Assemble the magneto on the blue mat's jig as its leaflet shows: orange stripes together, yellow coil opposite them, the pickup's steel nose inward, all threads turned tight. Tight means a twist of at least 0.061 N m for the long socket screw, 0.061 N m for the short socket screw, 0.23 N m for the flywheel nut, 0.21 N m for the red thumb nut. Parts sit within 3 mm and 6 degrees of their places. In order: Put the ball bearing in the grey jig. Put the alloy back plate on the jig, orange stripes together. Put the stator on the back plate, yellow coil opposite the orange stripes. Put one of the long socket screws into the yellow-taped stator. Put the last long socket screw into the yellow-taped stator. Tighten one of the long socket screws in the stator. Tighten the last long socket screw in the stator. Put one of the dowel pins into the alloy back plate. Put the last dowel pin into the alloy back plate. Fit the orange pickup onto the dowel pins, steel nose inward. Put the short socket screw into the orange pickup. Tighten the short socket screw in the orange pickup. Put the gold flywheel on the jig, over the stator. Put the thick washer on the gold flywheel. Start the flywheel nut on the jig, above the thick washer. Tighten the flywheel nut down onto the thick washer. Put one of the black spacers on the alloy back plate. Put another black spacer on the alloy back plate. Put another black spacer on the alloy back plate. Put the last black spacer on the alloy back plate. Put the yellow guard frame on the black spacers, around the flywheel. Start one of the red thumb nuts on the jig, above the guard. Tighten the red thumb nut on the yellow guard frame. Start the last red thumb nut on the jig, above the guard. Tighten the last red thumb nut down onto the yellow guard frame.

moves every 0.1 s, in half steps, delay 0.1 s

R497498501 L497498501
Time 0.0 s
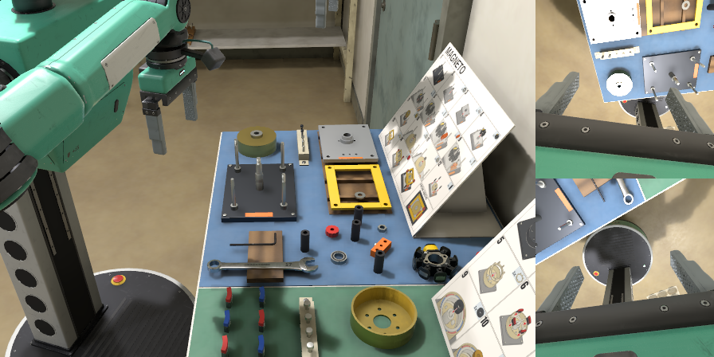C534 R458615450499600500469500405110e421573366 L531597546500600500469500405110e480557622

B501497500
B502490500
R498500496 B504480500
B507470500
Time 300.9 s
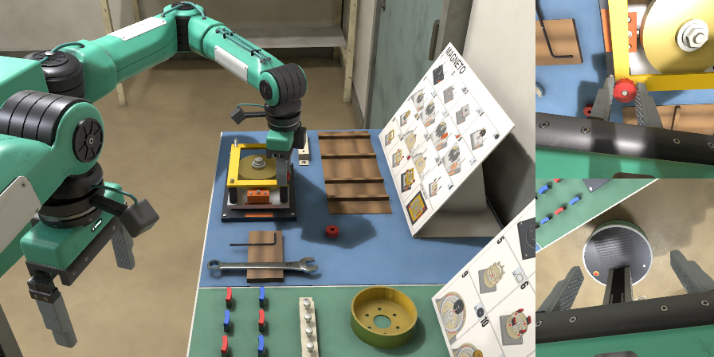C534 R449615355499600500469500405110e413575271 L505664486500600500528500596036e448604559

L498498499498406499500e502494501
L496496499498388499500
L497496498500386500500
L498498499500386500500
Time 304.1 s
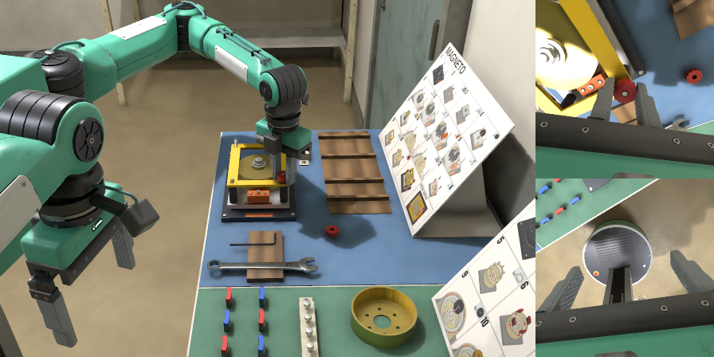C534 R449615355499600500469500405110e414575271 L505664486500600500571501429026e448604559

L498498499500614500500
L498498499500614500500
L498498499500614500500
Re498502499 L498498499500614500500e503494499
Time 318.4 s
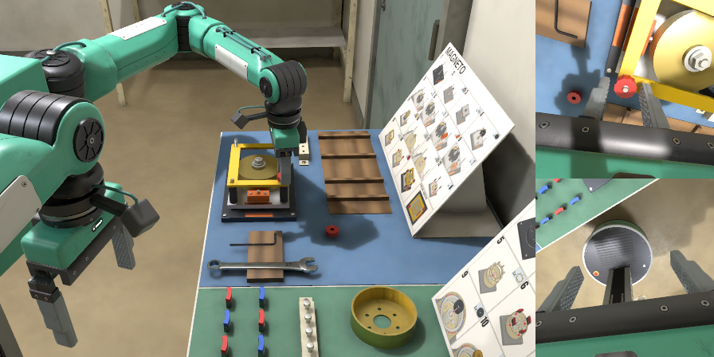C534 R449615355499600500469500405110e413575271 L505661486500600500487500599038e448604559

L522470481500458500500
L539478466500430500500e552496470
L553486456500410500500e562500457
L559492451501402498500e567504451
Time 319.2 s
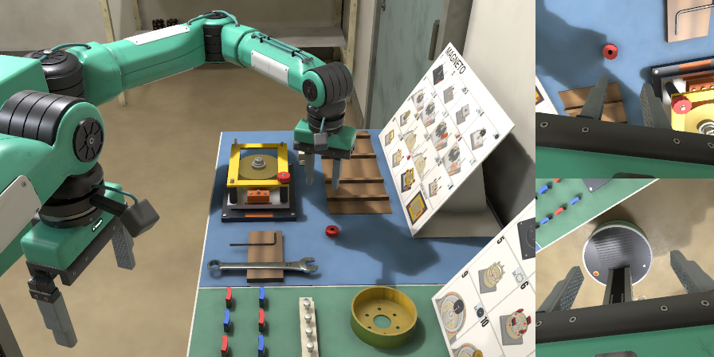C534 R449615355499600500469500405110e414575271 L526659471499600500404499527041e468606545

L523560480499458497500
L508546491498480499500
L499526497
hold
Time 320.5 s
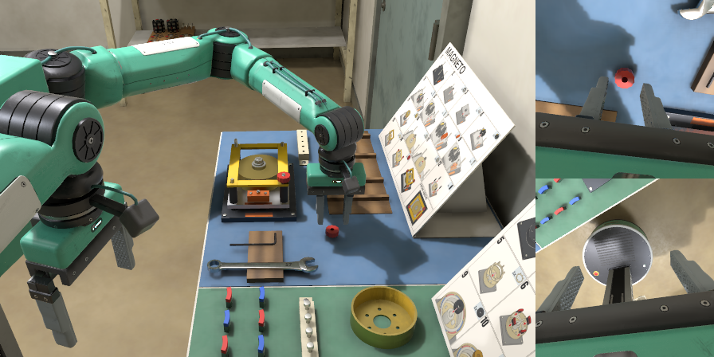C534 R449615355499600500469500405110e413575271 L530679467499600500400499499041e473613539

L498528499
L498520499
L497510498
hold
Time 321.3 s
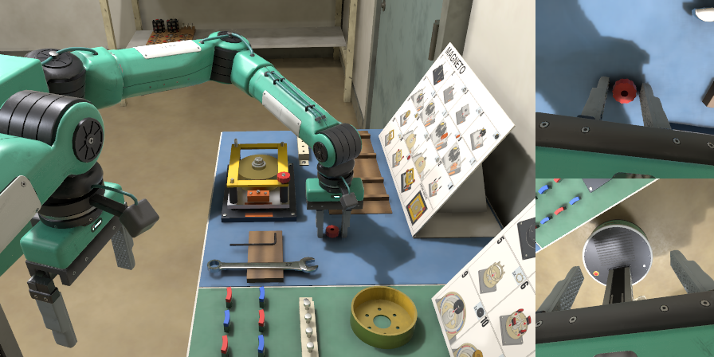C534 R449615355499600500469500405110e413575271 L530686467500600500400500499028e473615538

hold
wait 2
L497486501
L496468502500498500500
L491442506500488500500
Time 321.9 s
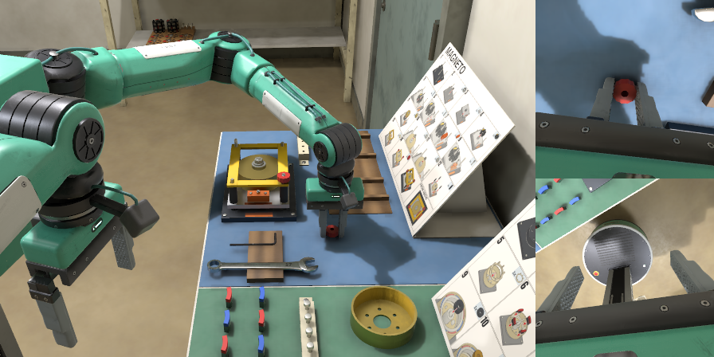C534 R449615355499600500469500405110e413575271 L530685467500600500400500499027e473615539

L483422515500472500500
L471412533500442500500
L457416546502418501500
L450432553502406501500e454474544
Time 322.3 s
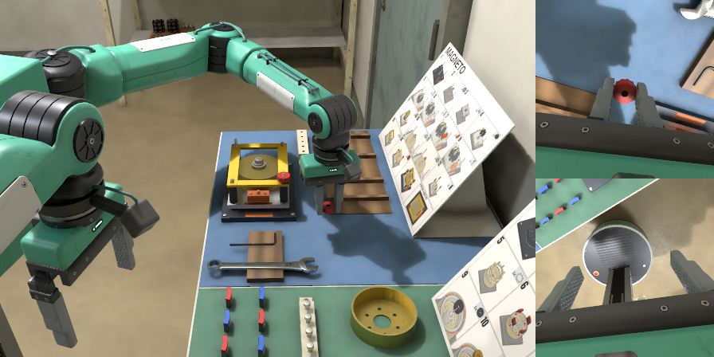C534 R449615355499600500469500405110e413575271 L525668472500600500406500467027e466609546

L449450555499400502500e449472543
L450462556499400502500
L449470555500400500500
L447476554502400501500
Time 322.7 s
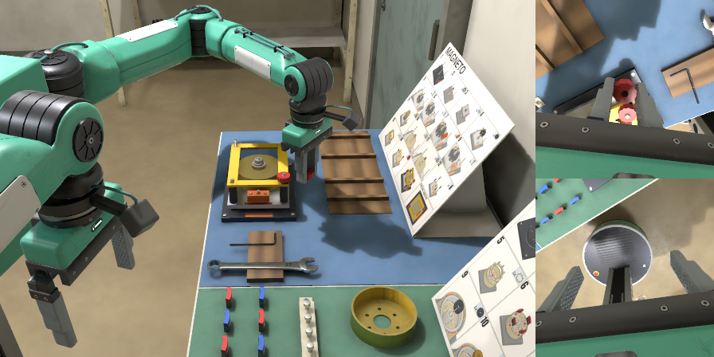C534 R449615355499600500469500405110e413575271 L514658484500600500454500411027e453604557

L449480555499400502500
L449484555499400502500
L449486555500400500500
L449488555500400500500
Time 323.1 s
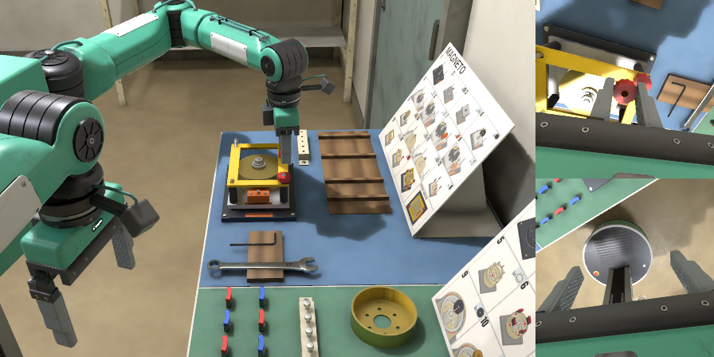C534 R449615355499600500469500405110e413575271 L504654495500600500519500402027e441602563

L449490555500400500500
L449492555500400500500
L450492553500400500500e427492519
L448494552499400502500e425498515
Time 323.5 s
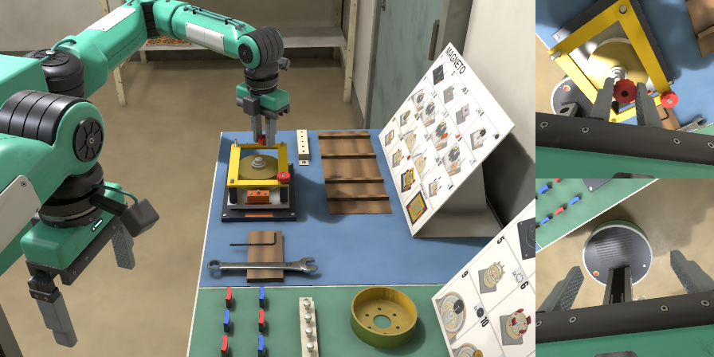C534 R449615355499600500469500405110e413575271 L492652509500600500587500451027e419598570

L450496553499400502500
L451498551500406500500
L457496546500416500500
L468496534502438501500
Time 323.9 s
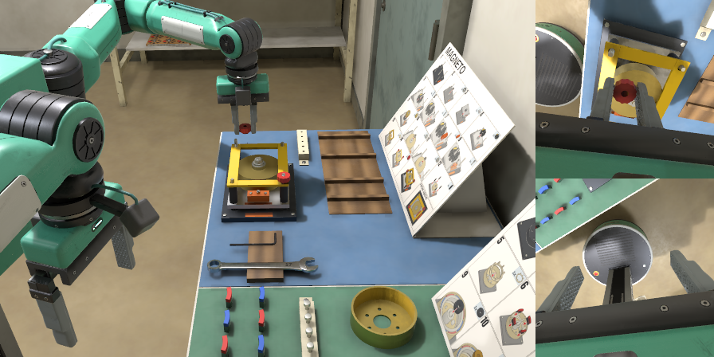C534 R449615355499600500469500405110e413575271 L482652519500600499599500514027e406596571

L479498520502462501500
L490498508500482500500
hold
hold
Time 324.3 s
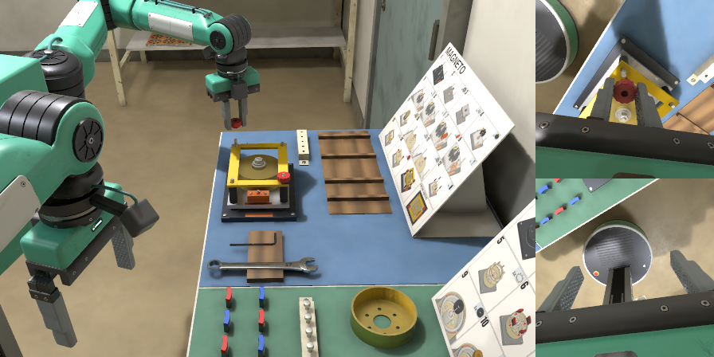C534 R449615355499600500469500405110e414575271 L478652524500600500589500546027e398594571

L497500498
L497502498
L497508498
L497518498501500498500e506506499
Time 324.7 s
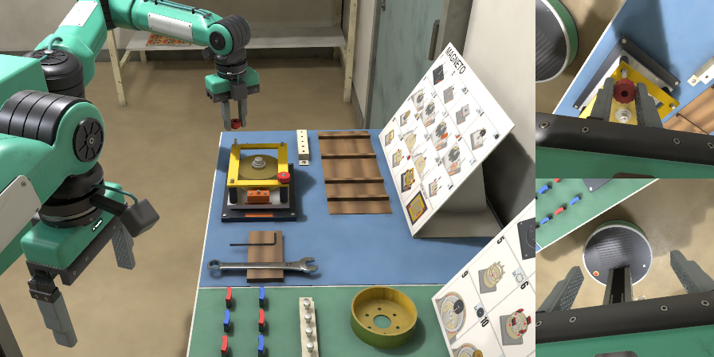C534 R449615355499600500469500405110e414575271 L478653524500600499589500546027e398594571

L497526501
L497530501
L498526499
L498518499
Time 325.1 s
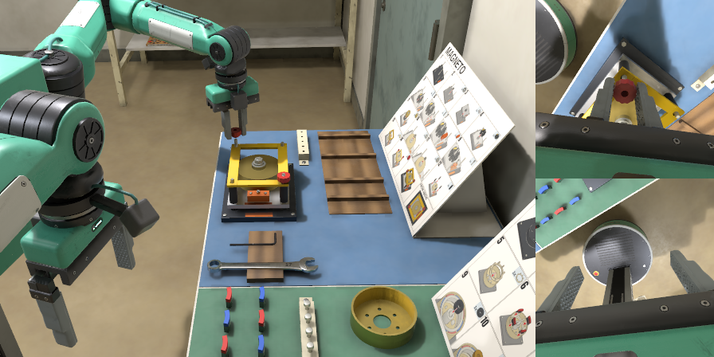C534 R449615355499600500469500405110e414575271 L477659524500600500589500546027e398595571

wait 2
L498498499
hold
L497500498
L497504498
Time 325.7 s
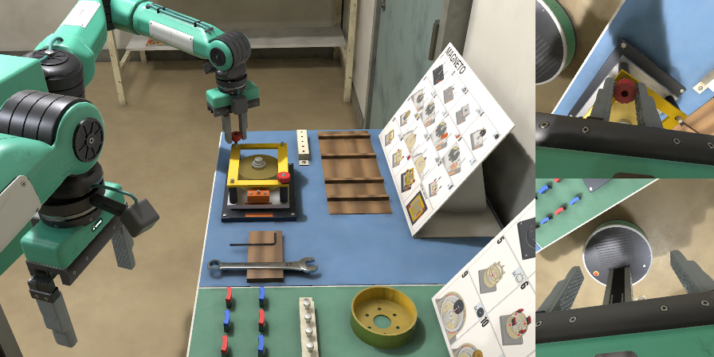C534 R449615355499600500469500405110e414575271 L478661524500600500589500546027e398594571

L498510499
L498512499
L498512499
hold
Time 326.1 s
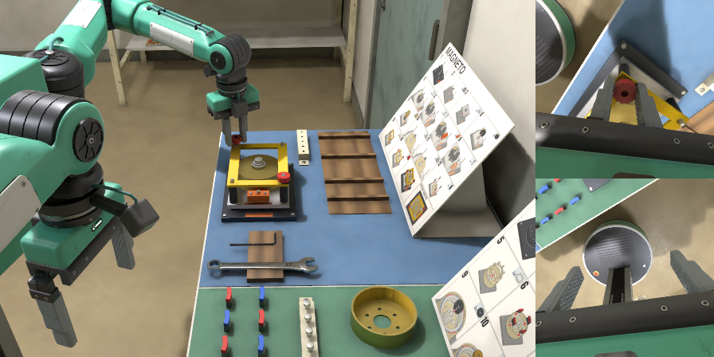C534 R449615355499600500469500405110e414575271 L478663524500600500589500546027e399594571

L498500499
hold
hold
L498498499500548500500e506504499
L498498499500598500500
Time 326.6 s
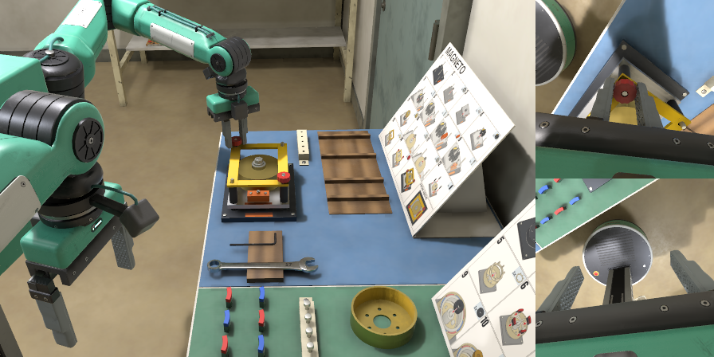C534 R449615355499600500469500405110e414575271 L477664524500600500595500533027e399594571

L498498499500614500500e506502499
L498498499500614500500
L498498499500614500500
L498498499500614500500e502502501
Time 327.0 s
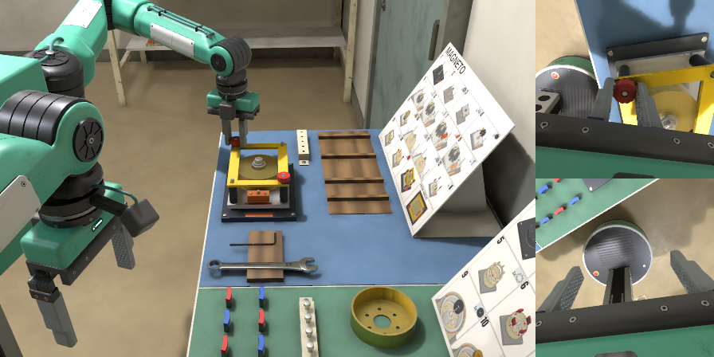C534 R449615355499600500469500405110e414575271 L477664524500600500591500458027e399594571

L498498499500614500500
L498498499500614500500
L498498499501614498500e503502499
L498498499501614498500
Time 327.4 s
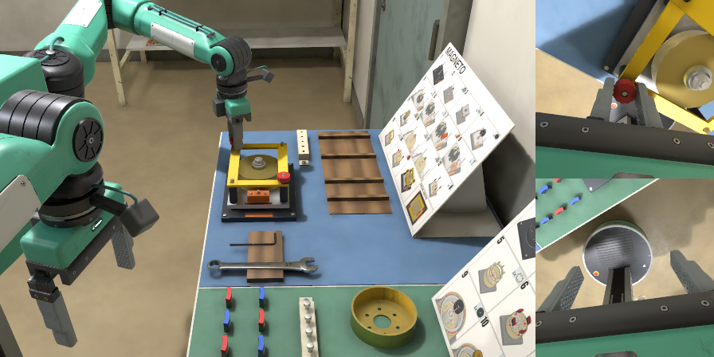C534 R449615355499600500469500405110e414575271 L477664524500600500516500401027e399594571

L498498499500614500500
L498498499500614500500e504504501
L498498499501614498500
L498498499501614498500
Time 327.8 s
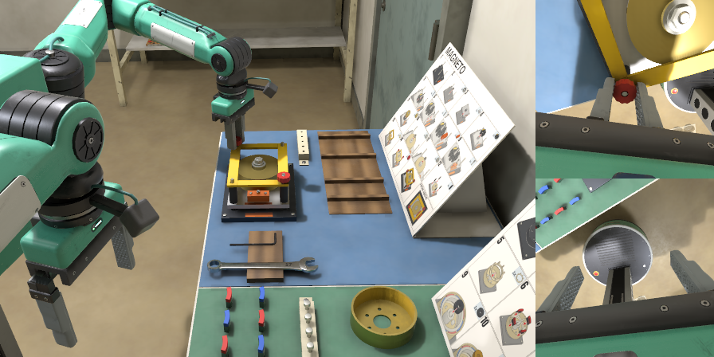C534 R449615355499600500469500405110e414575271 L477664524500600499443499418027e399594571

L498498499500614500500e502500501
L498498499500614500500
L498498499501614498500
L498498499501614498500e503502499
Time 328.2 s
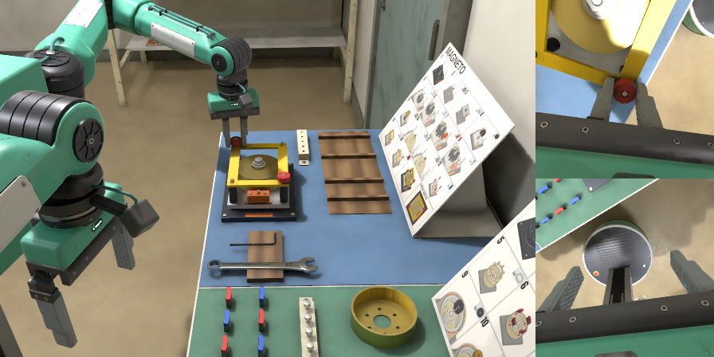C534 R449615355499600500469500405110e414575271 L477664524499600500400499491027e399593571

L498498499501614498500
L498498499501614498500
L498498499501614498500e503502499
L498498499501614498500
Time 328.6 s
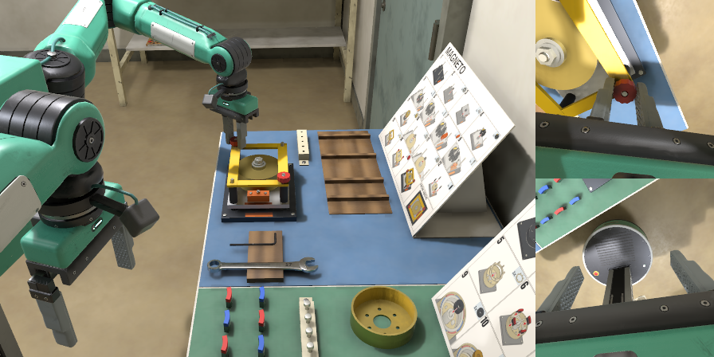C534 R449615355499600500469500405110e414575271 L477664524500600500437500577027e399593571

L498498499501614498500
L498498499500598500510e502502501
L498498499500518500506
L498498499501432498500
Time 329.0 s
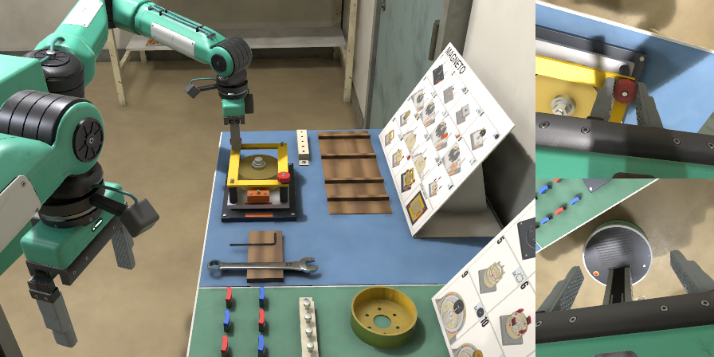C534 R449615355499600500469500405110e414575271 L477664524499600500493500600027e400593571

L498498499500392500500e506504499
L498498499500384500500
L498498499501386498500
L498498499501386498500e502502501
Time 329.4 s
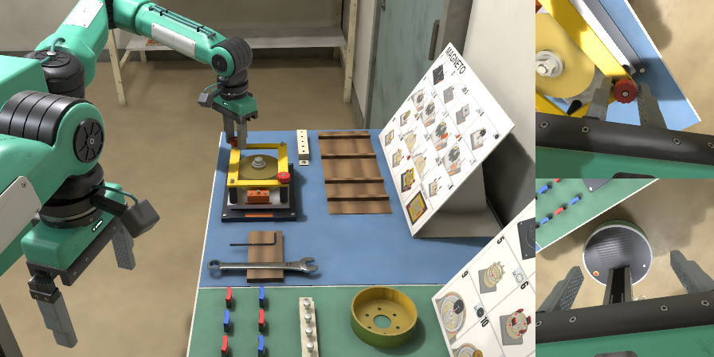C534 R449615355499600500469500405110e413575271 L478664524499600500424499565033e400593571

L496498499500386500500
L498496499500386500500e502504501
L498498499500386500500
L498498499500386500500
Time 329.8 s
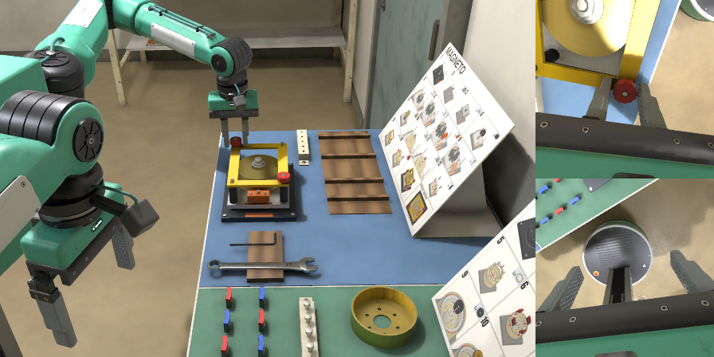C534 R449615355499600500469500405110e413575271 L478664524499600500404500473033e400594571

L498498499500386500500e502504501
L497498498500386500500
L498496499500386500500
L498498499500386500500e502502501
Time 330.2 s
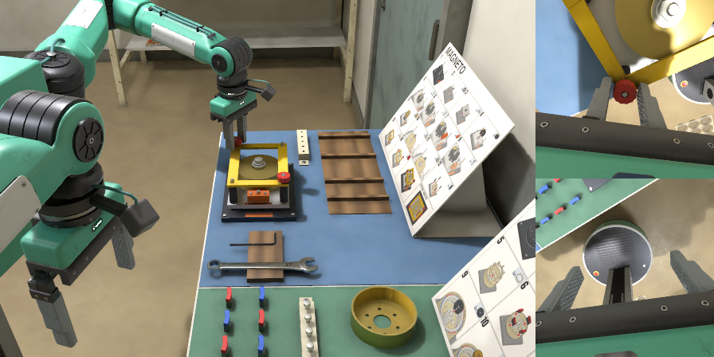C534 R449615355499600500469500405110e413575271 L478664524499600500459500409033e400593571

L498498499501386498500
L498498499501386498500e499504502
L496498499498386499500
L497498498498386499500
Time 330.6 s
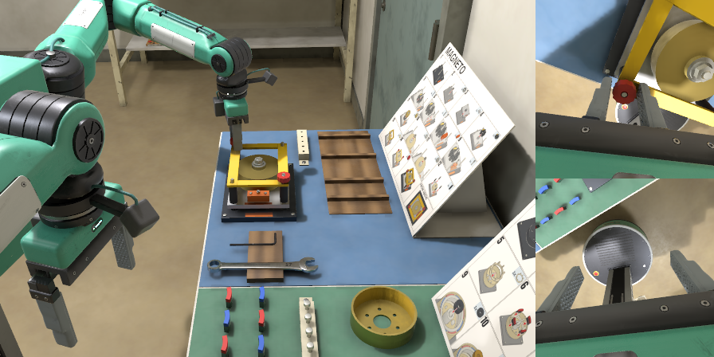C534 R449615355499600500469500405110e414575271 L478664524500600500533500406033e399594571

L498498499500386500500e504502501
L498498499500386500500
L498498499500386500500e504504501
L496498499500386500500
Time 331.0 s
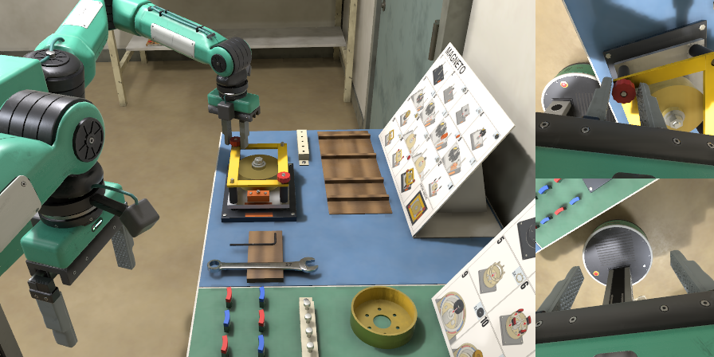C534 R449615355499600500469500405110e414575271 L478664524500600500594500465033e399594571

L498496499498386499500e500504500
L498496499499402497467
L498498499501484498500
L498498499500570500500e502500501
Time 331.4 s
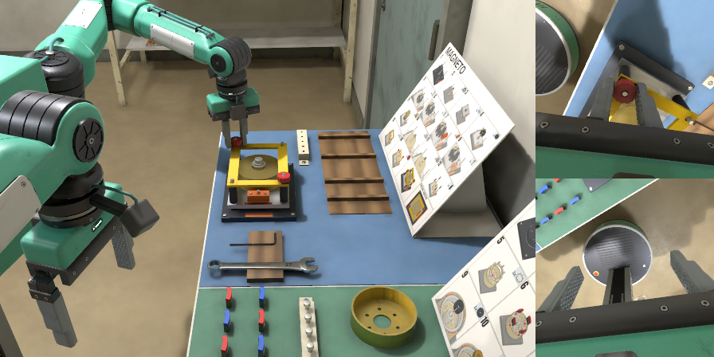C534 R449615355499600500469500405110e414575271 L477664524500600500593500536027e399594571

L498498499500608500500
L498498499500614500500e502502501
L498498499500614500500
L498498499501614498500
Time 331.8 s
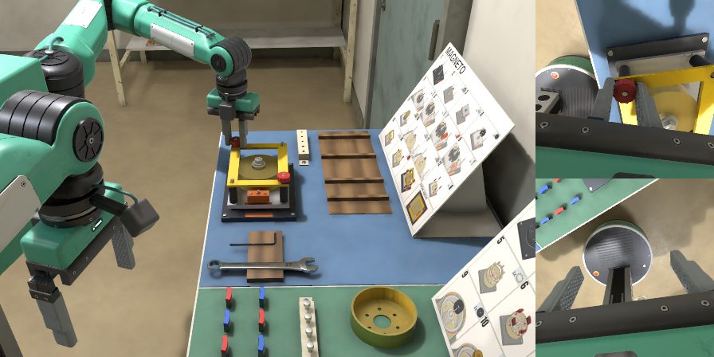C534 R449615355499600500469500405110e414575271 L477664524500600499586500449026e399594571

L498498499501614498500e503502499
L498498499500614500500
L498498499500614500500
L498498499501614498500e506502499
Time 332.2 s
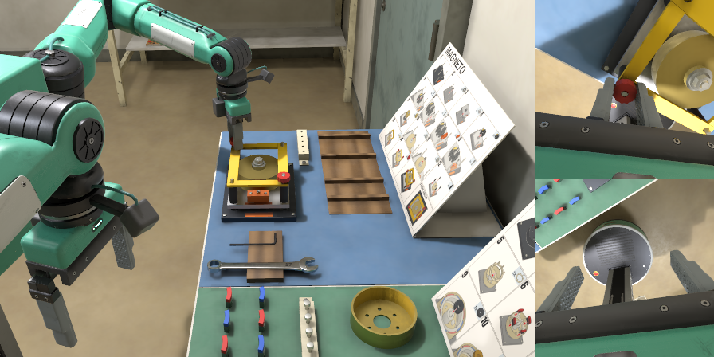C534 R449615355499600500469500405110e414575271 L477664524500600499527499404026e399594571

L498498499501614498500
L498498499500614500500
L498498499500614500500e502502501
L498496499501614498500
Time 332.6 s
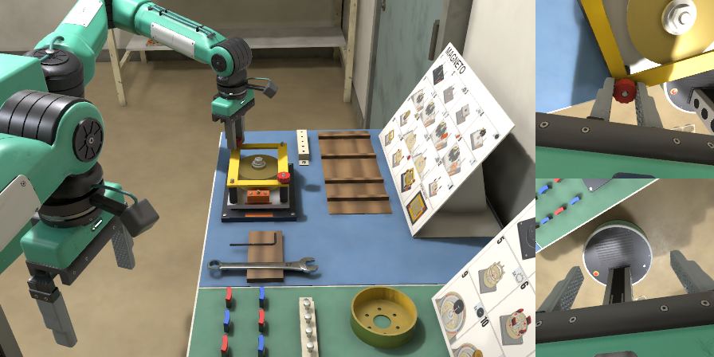C534 R449615355499600500469500405110e414575271 L477664524500600499435499424026e399594571

L498496499501614498500
L498496499501614498500e506500499
L498496499501614498500
L498496499501614498500e503502499
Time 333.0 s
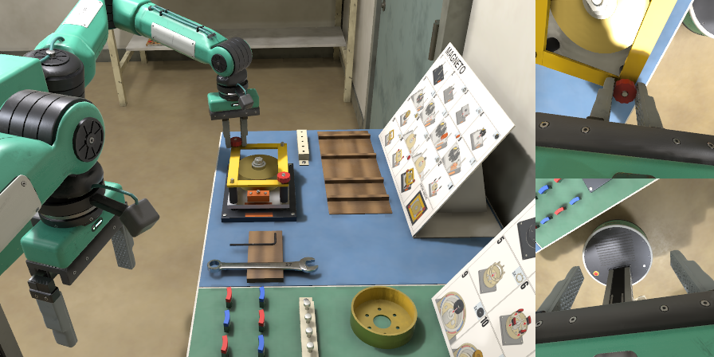C534 R449615355499600500469500405110e414575271 L477664524499600500400499490026e399593571

L498496499501614498500
L498496499501614498500e500502500
L498496499500614500500
L498496499500614500500
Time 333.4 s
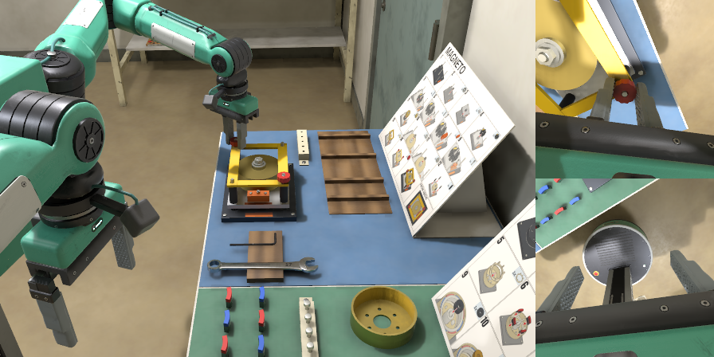C534 R449615355499600500469500405110e413575271 L477664524499600500428499570026e400593571

L498496499500614500500e502502501
L498496499500606500500
L498496499500566500500
L498496499500524500500
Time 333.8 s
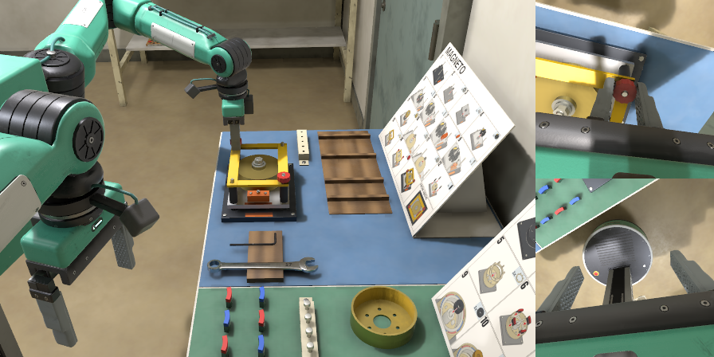C534 R449615355499600500469500405110e414575271 L477664524500600501500499600026e400593571

hold
hold
L498496499498450499510
L498496499498402499507e500504500
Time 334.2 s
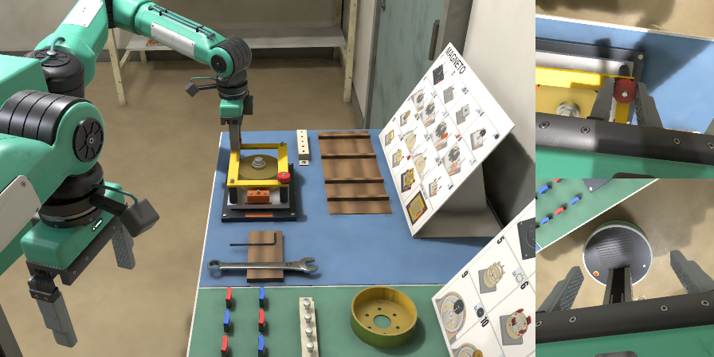C534 R449615355499600500469500405110e414575271 L477664524500600500490500599035e400593571

L498496499500388500500
L498498499500386500500e504504501
L497498498500386500500
L496498499500386500500e503504499
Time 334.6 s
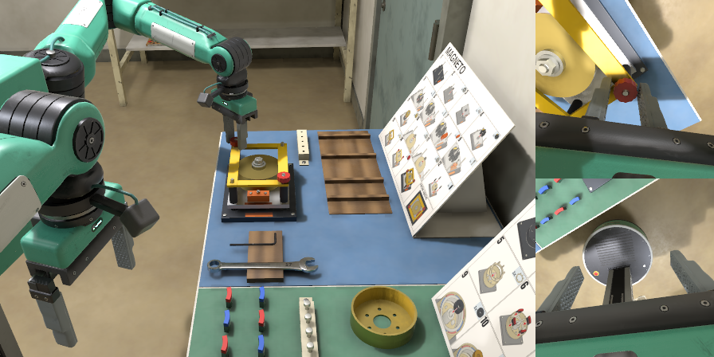C534 R449615355499600500469500405110e414575271 L478664524500600500418500557033e400593571

L496498499500386500500
L498498499500386500500
L498498499500386500500e504504501
L498498499500386500500
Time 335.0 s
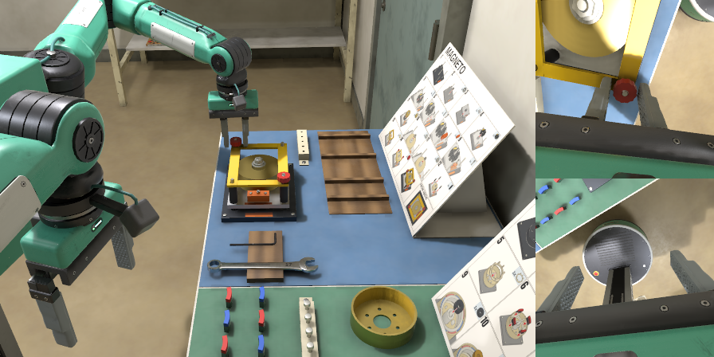C534 R449615355499600500469500405110e414575271 L477664524500600500404500473033e399594571

L498498499500386500500
L497498498500386500500e506502499
L497498498500386500500
L498498499498386499500e500504500
